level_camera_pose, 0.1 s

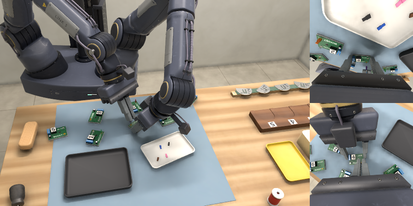R -54 589 597, 36 88 -30, -64 0 -77, 3. L -18 618 593, -40 85 34, -64 0 -77, 54. Camera 636, 2 67 75, 100 -4 0
R486647399536588470436500423003 L495654398460585534436500423054

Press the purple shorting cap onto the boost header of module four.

R487648399536588469436500423000 L496655398460585534435500424043
